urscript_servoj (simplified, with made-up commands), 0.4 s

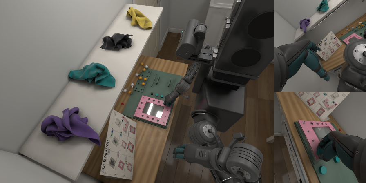R joints 8 57 -71 137 -2 -56 49, 247 -95 54, -1 1 -100, 80 60 -1, 13, tips 6 33 123, 24 57 124, 6 65 126, -10 43 56. L joints 112 134 -24 138 142 -114 23, 71 375 574, 0 0 -100, -100 0 0, 96, tips 15 12 123, 21 -106 124, 4 -106 125, -13 -107 122. Torso joints 660. Base. Camera 159 537 1250, 28 -47 -84, -93 -36 -11
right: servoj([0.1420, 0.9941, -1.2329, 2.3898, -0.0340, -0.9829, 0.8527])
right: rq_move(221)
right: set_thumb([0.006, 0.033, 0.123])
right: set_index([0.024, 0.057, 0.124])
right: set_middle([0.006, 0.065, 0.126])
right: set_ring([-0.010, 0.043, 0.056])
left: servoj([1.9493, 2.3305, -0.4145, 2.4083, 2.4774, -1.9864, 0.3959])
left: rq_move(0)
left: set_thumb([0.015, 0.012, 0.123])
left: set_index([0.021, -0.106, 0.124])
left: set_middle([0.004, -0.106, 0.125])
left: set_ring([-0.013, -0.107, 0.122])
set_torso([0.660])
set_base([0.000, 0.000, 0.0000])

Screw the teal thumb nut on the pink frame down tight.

right: servoj([0.0320, 0.9104, -1.1814, 2.3973, -0.2201, -1.1775, 1.0688])
right: rq_move(255)
right: set_thumb([0.027, 0.061, 0.112])
right: set_index([0.021, 0.048, 0.121])
right: set_middle([0.005, 0.046, 0.118])
left: servoj([1.9507, 2.3317, -0.4160, 2.4118, 2.4793, -1.9835, 0.3982])
set_base([0.000, 0.000, -0.0002])
